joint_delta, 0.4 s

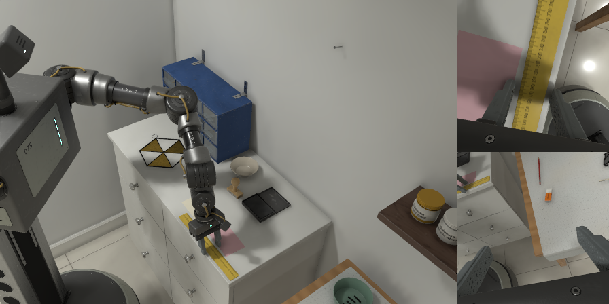R joints 10 83 -8 98 -54 24 -115, 492 -498 202, 49 57 -66, 68 -72 -12, 110. L joints 86 7 -116 77 -53 -3 -64, 583 47 14, 15 -15 -98, -71 -70 0, 46. Torso joints 750. Camera 756 -822 1191, -11 75 -65, 99 16 2

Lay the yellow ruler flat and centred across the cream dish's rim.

R503499498499498500499500 L498500499497502501498460
